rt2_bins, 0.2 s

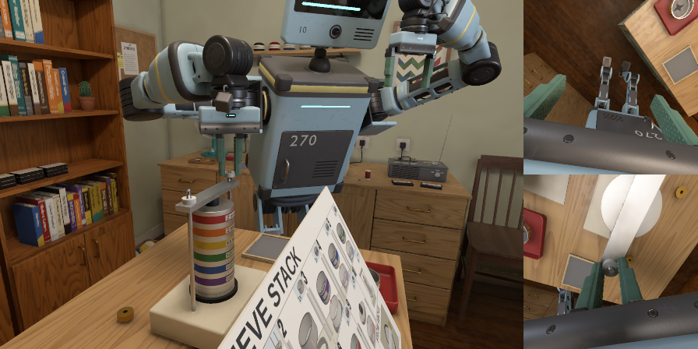R 464 -374 275, -1 0 -100, -7 -100 0, 19. L 340 136 456, 0 0 -100, 0 -100 0, 110. Base. Camera 1064 -498 421, -92 29 -25, 30 95 2

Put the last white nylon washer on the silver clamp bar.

0 128 128 126 130 130 128 233 128 128 128 128 128 128 0 128 128 128
